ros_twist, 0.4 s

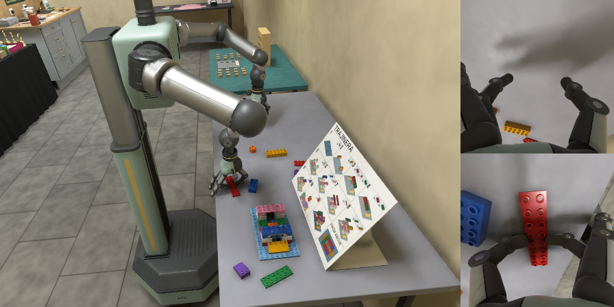R 300 -186 752, -1 0 -100, -98 -21 1, 25, tips 0 -23 129, 23 90 140, 0 20 130, -23 86 141. L 475 260 820, 0 1 -100, 92 39 0, 76, tips 0 48 145, 23 -102 129, 0 -46 146, -23 -101 131. Base. Camera 273 -1119 1558, 3 82 -57, 100 -7 -6

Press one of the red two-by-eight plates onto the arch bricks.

right_twist: {linear: {x: 0.036, y: -0.058, z: 0.096}, angular: {x: -0.01, y: -0.01, z: -0.04}}
right_gripper: {position: 0.010}
right_thumb: {thumb_x: 0.000, thumb_y: 0.000, thumb_z: 0.000}
right_index: {index_x: 0.000, index_y: -0.013, index_z: 0.006}
right_middle: {middle_x: 0.000, middle_y: 0.003, middle_z: 0.003}
right_ring: {ring_x: 0.000, ring_y: -0.014, ring_z: 0.006}
left_twist: {linear: {x: 0.000, y: 0.000, z: 0.000}, angular: {x: 0.00, y: 0.00, z: 0.00}}
left_gripper: {position: 0.076}
left_thumb: {thumb_x: 0.000, thumb_y: 0.000, thumb_z: 0.000}
left_index: {index_x: 0.000, index_y: 0.000, index_z: 0.000}
left_middle: {middle_x: 0.000, middle_y: 0.000, middle_z: 0.000}
left_ring: {ring_x: 0.000, ring_y: 0.000, ring_z: 0.000}
cmd_vel: {linear: {x: 0.000, y: 0.000}, angular: {z: 0.000}}
